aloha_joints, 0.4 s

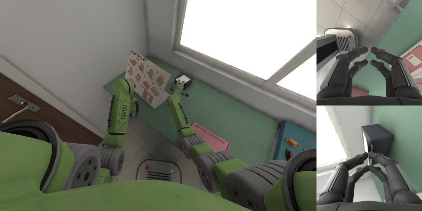R joints -19 18 6 63 106 42 65, 748 -106 893, 92 -24 -30, -26 18 -95, 0, tips 18 -8 146, 18 4 146, -18 3 146, -18 -5 145. L joints 1 -39 86 64 122 146 -59, 422 201 924, 0 -1 -100, 100 0 0, 6, tips 18 11 146, 18 -11 146, -18 -11 146, -18 11 146. Torso joints 728. Base. Head 6 58. Camera 103 8 1560, 53 6 -85, 11 -99 0
[0.013, -0.678, 1.507, 1.125, 2.125, 2.549, -1.032, 0.05, 0.018, 0.011, 0.146, 0.018, -0.011, 0.146, -0.018, -0.011, 0.146, -0.018, 0.011, 0.146, -0.336, 0.319, 0.108, 1.108, 1.845, 0.737, 1.132, 0.00, 0.018, -0.008, 0.146, 0.018, 0.004, 0.146, -0.018, 0.003, 0.146, -0.018, -0.005, 0.145, 0.728, 0.000, 0.000, 0.000, 0.106, 1.011]

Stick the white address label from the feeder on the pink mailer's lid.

[0.014, -0.676, 1.504, 1.124, 2.125, 2.547, -1.031, 0.05, 0.018, 0.011, 0.146, 0.018, -0.011, 0.146, -0.018, -0.011, 0.146, -0.018, 0.011, 0.146, -0.359, 0.195, 0.222, 1.264, 1.951, 0.849, 0.920, 0.00, 0.018, 0.003, 0.141, 0.018, -0.014, 0.138, -0.018, -0.012, 0.138, -0.018, 0.009, 0.138, 0.728, 0.000, 0.000, 0.000, 0.106, 1.011]
